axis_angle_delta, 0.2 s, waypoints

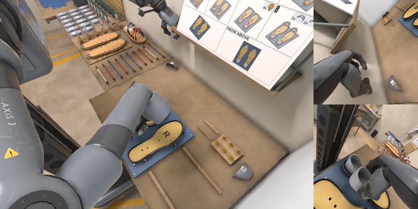R 279 -229 952, 0 0 -100, -24 97 0, 49, tips 17 12 124, 26 78 125, 6 78 125, -13 42 57. L 653 78 1057, 21 5 -98, -37 93 -3, 12, tips 17 -26 107, 26 -66 109, 6 -44 75, -13 -40 66. Base. Camera 199 -577 1529, 27 54 -79, 86 -51 -6

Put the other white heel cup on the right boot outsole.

right position: -2.5 -4.1 -0.3; rotation: 0.00 0.00 -1.00 5.5; gripper: 3.5; thumb: 0.0 1.1 -0.1; index: -0.1 -0.6 -0.1; middle: 0.0 -0.6 -0.1; ring: 0.0 0.0 0.0
left position: 0.0 0.0 0.0; gripper: 1.2; thumb: 0.0 0.0 0.0; index: 0.0 0.0 0.0; middle: 0.0 0.0 0.0; ring: 0.0 0.0 0.0
base: 0.0 0.0 0.0
